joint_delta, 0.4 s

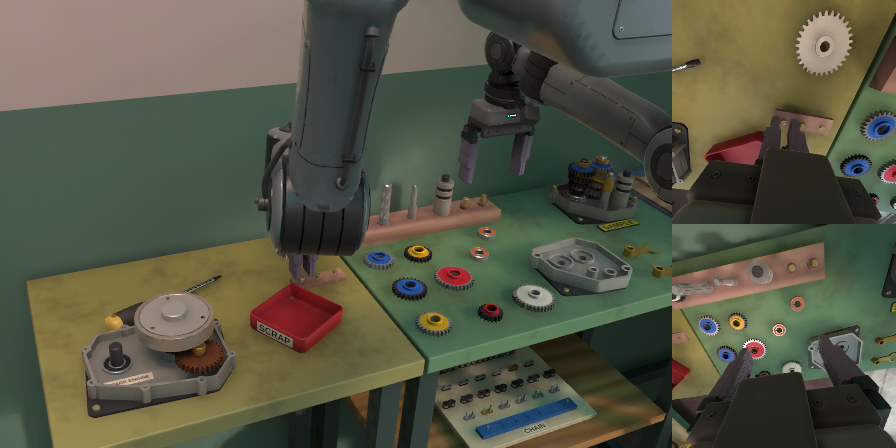R joints 0 -2 -1 101 -9 -101 10, 429 -221 156, 0 0 -100, 0 -100 0, 94. L joints 6 2 -18 75 -20 -80 38, 430 120 34, 0 0 -100, 1 -100 0, 14. Torso joints 646. Base. Camera -480 511 682, 78 -38 -50, -41 -91 5

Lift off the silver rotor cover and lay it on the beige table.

L453497558600467439479533 B500500500
